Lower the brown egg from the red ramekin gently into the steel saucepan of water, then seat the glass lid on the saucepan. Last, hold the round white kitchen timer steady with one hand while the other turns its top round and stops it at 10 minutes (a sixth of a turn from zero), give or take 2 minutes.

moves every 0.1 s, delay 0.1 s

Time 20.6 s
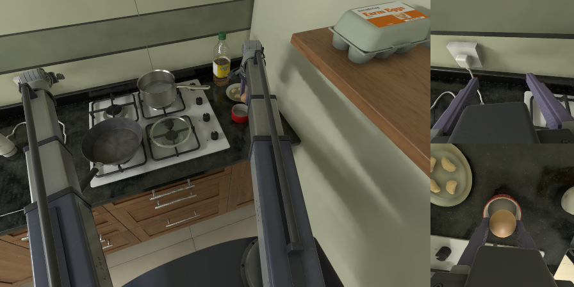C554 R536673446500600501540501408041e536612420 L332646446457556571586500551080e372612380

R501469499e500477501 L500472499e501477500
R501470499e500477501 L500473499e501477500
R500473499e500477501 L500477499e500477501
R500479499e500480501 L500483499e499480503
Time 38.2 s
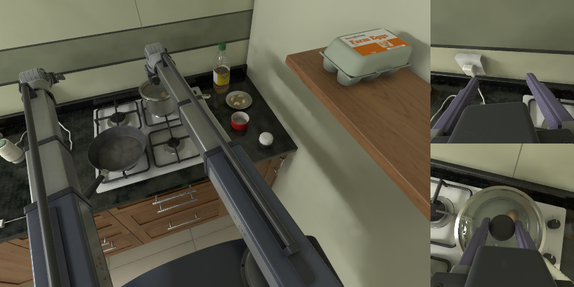C554 R434665469476586546589500546040e461611417 L332647446458557571586500551080e372611380

hold
hold
hold
R501498499
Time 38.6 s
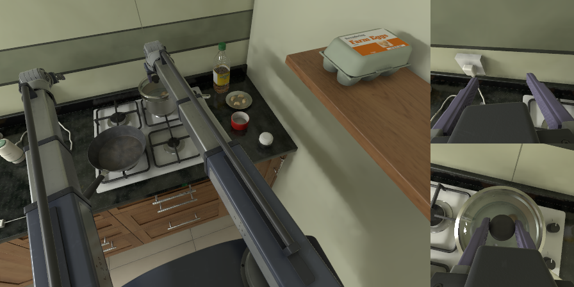C554 R433665471476586546589500545040e459611420 L332647446458557571586500551080e372611380

R501502499e500505500 L501503499e500505500
R501510499e500512500 L501510499e500512500
R501515499e500517499 L501515499e500517500
R501513499e500515499 L500513499e500515500
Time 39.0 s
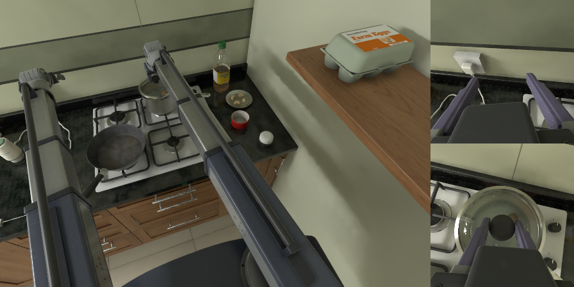C554 R433665471477586546589500546040e459610420 L332647446458557570586500551080e372610380

R501505499e500508500 L500506499e500508500
Re500502500 Le500502500
hold
hold
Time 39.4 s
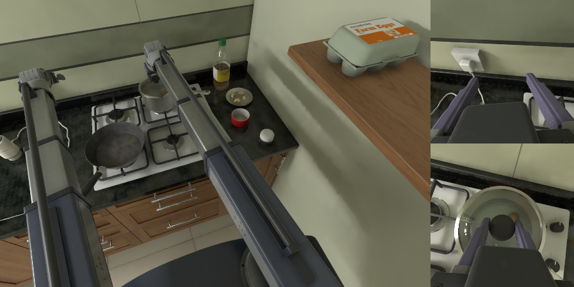C554 R433665471477586546589500546040e459611420 L332647446458557570586500551080e372611380

hold
hold
R501499499500500500540
hold
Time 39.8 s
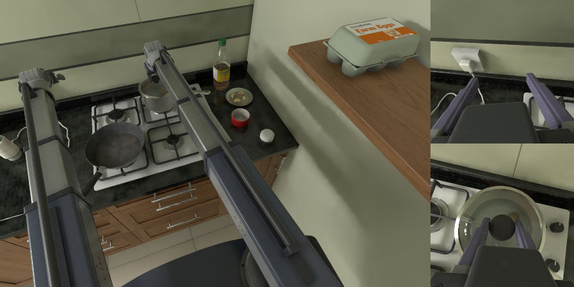C554 R433665471477586546589500545040e459611420 L332647446458557570586500551080e372611380

hold
hold
hold
R500499499
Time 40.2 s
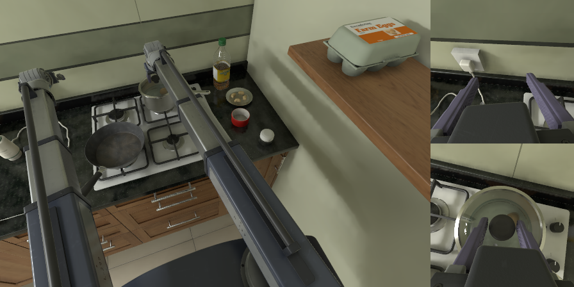C554 R433665472477586546589500546051e459611420 L332647446458557570586500551080e372611380

hold
hold
hold
hold
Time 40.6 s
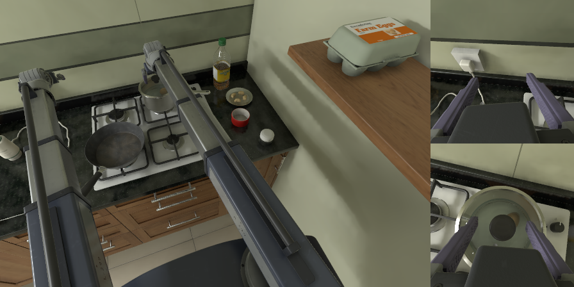C554 R433665471477586546589500545080e459611420 L332647446458557570586500551080e372611380

hold
hold
R507496488502500501496 L514502501498504500500
R516493477504500502500 L528506504495508501500
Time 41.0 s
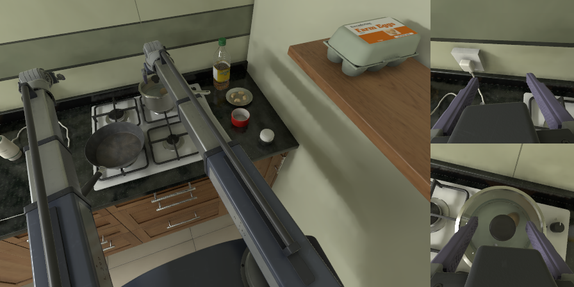C554 R433665471477586546589500545080e459611420 L333647446458557571586500551080e372611380

R534493472504501502500 L542509506492513502500
R550495475503501501500 L551511507491516501500
R561498479501502500500 L554511507491517501500
R564500483500502499500 L553510506492517501500
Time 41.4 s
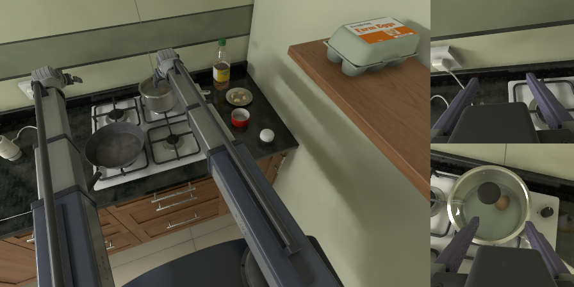C554 R448663461476583550590499544076e471611408 L350651449471565570594506533080e379611382

R564501484499502499500 L552509504493517501500
R563501482498502499500 L553509503493518501500
R562501479498502499500 L554508501494519501500
R561501477 L556507500494520501500
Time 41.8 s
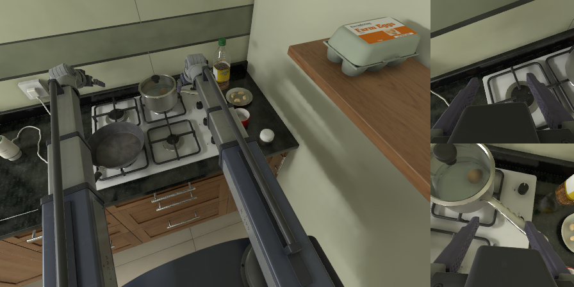C554 R475663453478584549591499542076e494611399 L373656451487572569599511507080e390611384

R560501474499502499500 L557506498495521501500
R560501472498502498500 L559505497495522501500
R558501471498502499500 L561504495496523501500
R557501471498502499500 L565503493497524501500
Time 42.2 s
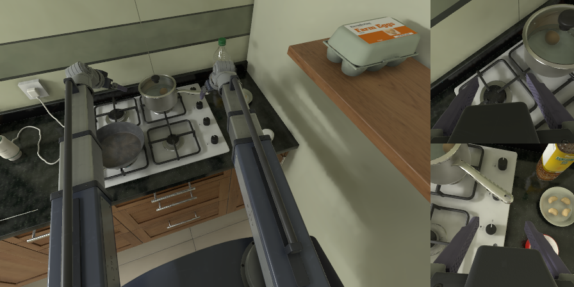C554 R501664442480585548592499540076e514611389 L397659450507576564596512476080e400611386

R554501474499502499500 L567502490498526500500
R551500478499502499500 L568501488499527500500
R547500482 L567499486500527500500
R545500484499501500500 L567497484501528499500
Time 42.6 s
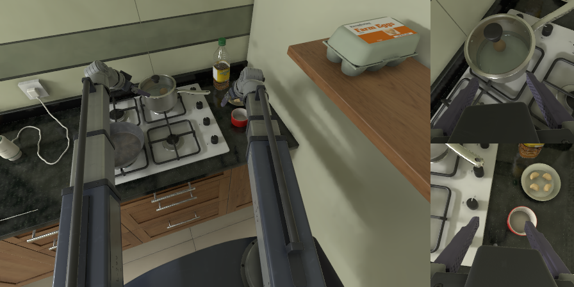C554 R523665432482586547593499537076e532611378 L425660446528578556580512441080e413611387

R544500484499502500500 L567495481503528498500
R543500484 L565493479504528498500
R542500482 L565492476505529497500
R540499481500502500500 L563490474506529497500
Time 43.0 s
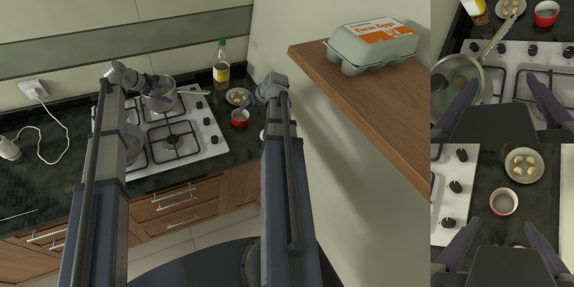C554 R541665425482587547593500536076e547611372 L454658438550575542550515415080e425611386

R538499480 L561489472507529496500
R537499480 L557487471507528496500
R530499483500501500500 L546488475506523496500
R520499487 L531491481505516496500
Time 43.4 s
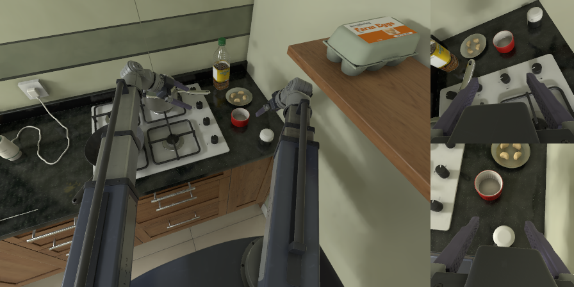C554 R557665417483587547594500534076e560611364 L479654426568569525513522403080e437611385

R510499493 L515494490503509498500
L505497497501503499500
L500498499
hold
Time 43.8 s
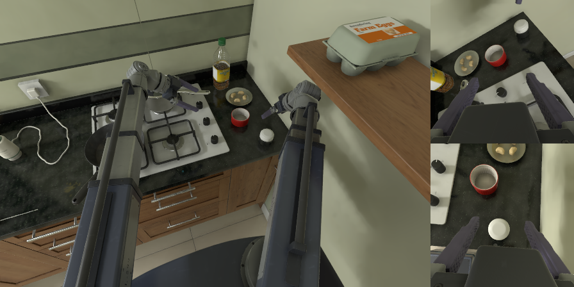C554 R561665415483586547594500534076e564611361 L485652422572566520503526403080e442611385

R500499499
hold
R499499499 L499499500
R498499499
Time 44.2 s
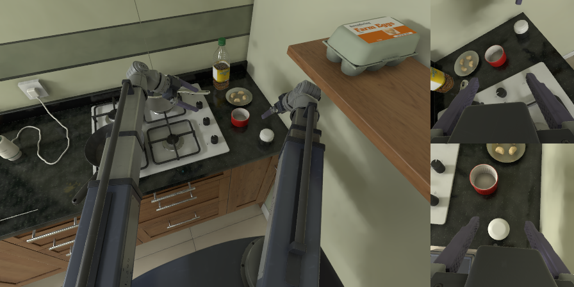C554 R561665415483586547594500534076e564611361 L485652422572566520503526403080e442611385

hold
hold
hold
R499499497
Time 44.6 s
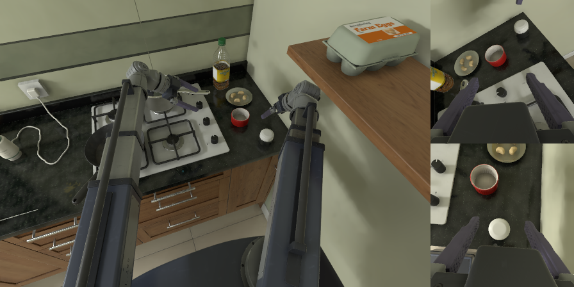C554 R561665415483586547594500534076e564611361 L485652422572566520503525403080e442611385

R499499494
hold
hold
hold
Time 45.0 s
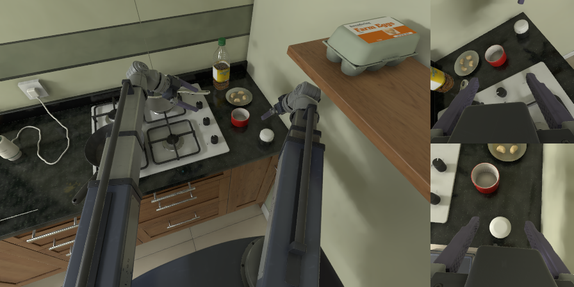C554 R561665413483586547594500534076e564611360 L485652422572566520503525403080e442611385

hold
hold
R499501499 L500500499
R499506499e499506500 L500505499e500506500
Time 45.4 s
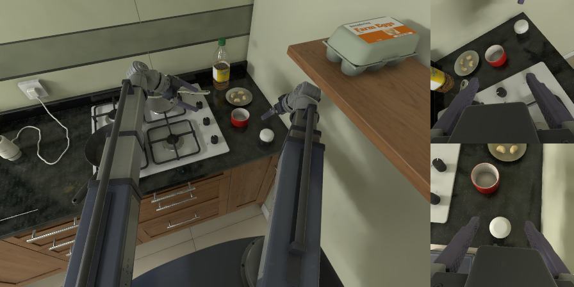C554 R561665413483586547594500534076e564611360 L485652422572566520503525403080e442611385

R499513499e499514500 L499513500e500514500
R500520500e500520501 L499520500e500520501
R500526500e499523503 L499526499e502523501
R500529499e499523504 L500528499e503523501
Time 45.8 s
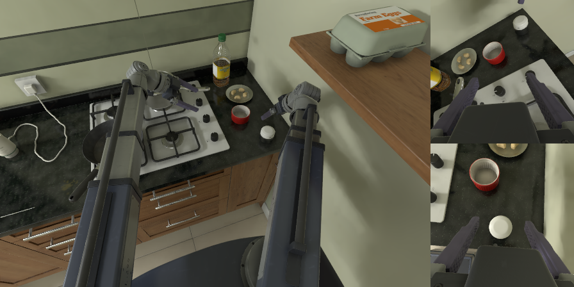C554 R561665413483587547594500534076e564609360 L485652422572566520503525403080e442609385

R499528499e499523503 L500527500e502523501
R499526499e499522502 L499525500e501522501
R500526500e499523501 L499525499e500523500
R500526500e500522501 L499524499e500522500
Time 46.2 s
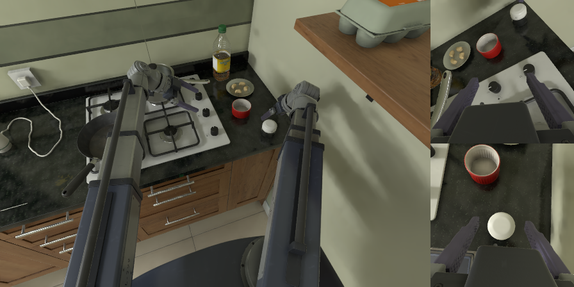C554 R561666413484587546594500534076e563609361 L485653423571567520503525403080e442609385

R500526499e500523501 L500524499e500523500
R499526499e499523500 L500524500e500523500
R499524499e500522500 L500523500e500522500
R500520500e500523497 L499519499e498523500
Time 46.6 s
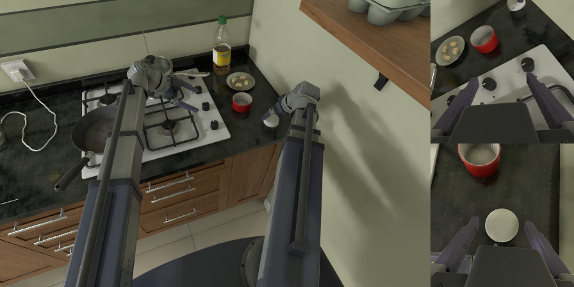C554 R561666413484587546594500534076e563609361 L485653423571567520503525403080e442609385

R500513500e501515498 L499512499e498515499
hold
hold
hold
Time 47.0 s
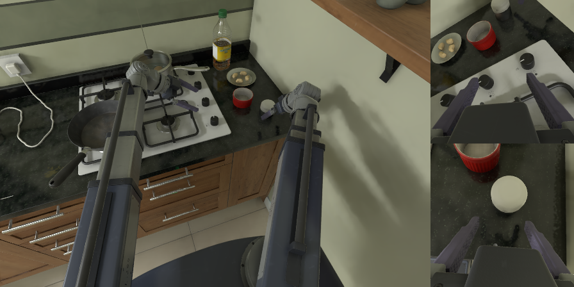C554 R561665413483587547594500534076e564611360 L485652422572566520503526403080e442611385

hold
hold
R500494499504500501500
R499488500508500503500
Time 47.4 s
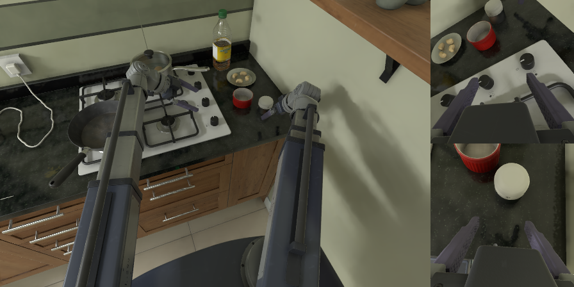C554 R561665413483586548594500534076e564611360 L485652422572566520503525403080e442611385

R499481500513500505500
R499475502516500506500
R498474508516496506500
R495478518513491505500
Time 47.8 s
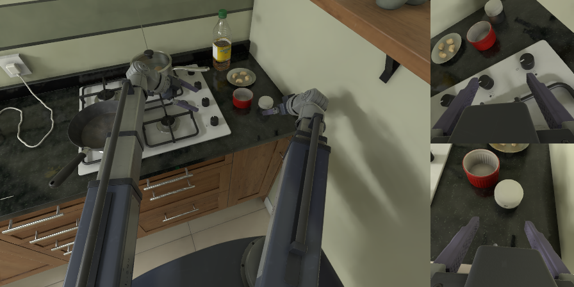C554 R561657414477574563594500534076e566611352 L485652422572566520503525403080e442611385

R493487530507486503500
R491496537502483501500
R492506533496484497500
R494514523492488494500
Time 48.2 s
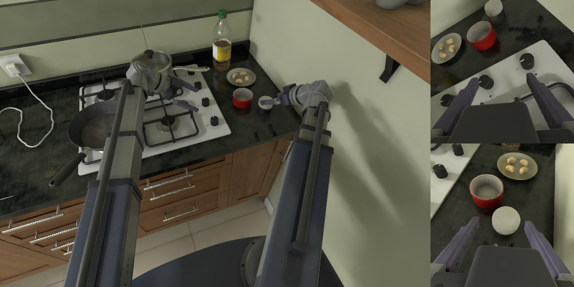C554 R558653427461568562585500553076e572611362 L485652422572566520503525403080e442611385

R497520511488493491500
R499523503485498490500
R500519499487500491500
R500513498490500492500
